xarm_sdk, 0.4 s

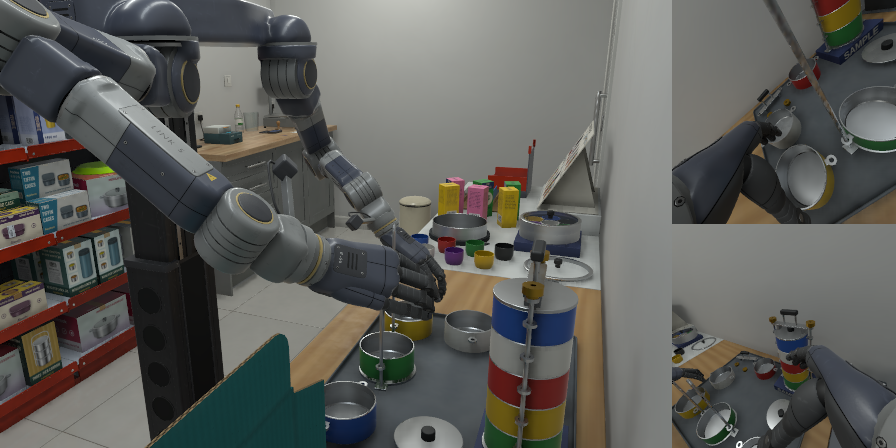R 447 -258 287, -8 71 -70, 98 20 9, 96, tips 15 -17 120, 21 112 122, 4 112 123, -12 112 118, -29 110 99. L 372 160 99, 0 0 -100, -100 7 0, 96, tips 15 18 120, 21 -112 121, 4 -112 122, -13 -113 118, -28 -108 100. Base. Camera 660 -882 575, -38 88 -29, 92 39 -2
right.set_servo_cartesian([446.8, -258.0, 287.3, 172.8, -45.0, 106.8])
right.set_gripper_position(850)
right.move_thumb(14.9, -17.2, 120.4)
right.move_index(20.9, 111.6, 121.6)
right.move_middle(3.6, 111.9, 122.5)
right.move_ring(-12.5, 112.3, 118.5)
right.move_little(-28.5, 109.5, 98.8)
left.set_servo_cartesian([372.3, 160.4, 98.6, -180.0, -0.1, -94.2])
left.set_gripper_position(850)
left.move_thumb(15.1, 18.2, 119.6)
left.move_index(20.9, -111.9, 121.0)
left.move_middle(3.9, -112.1, 122.2)
left.move_ring(-12.5, -112.9, 118.2)
left.move_little(-27.9, -108.0, 99.8)
base.move(0.0, 0.0, 0.0)

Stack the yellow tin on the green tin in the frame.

right.set_servo_cartesian([446.9, -258.0, 287.3, 172.8, -44.9, 106.8])
right.move_thumb(14.9, -17.4, 119.8)
right.move_middle(3.7, 111.2, 121.9)
right.move_ring(-12.4, 112.1, 118.5)
right.move_little(-28.5, 109.6, 98.9)
left.set_servo_cartesian([372.1, 159.8, 58.3, -180.1, 0.2, -94.4])
left.move_thumb(15.2, 17.8, 120.1)
left.move_index(20.9, -111.2, 120.5)
left.move_middle(3.9, -111.7, 122.0)
left.move_ring(-12.6, -113.3, 117.8)
left.move_little(-28.5, -110.1, 98.1)
base.move(0.1, 0.0, 0.0)
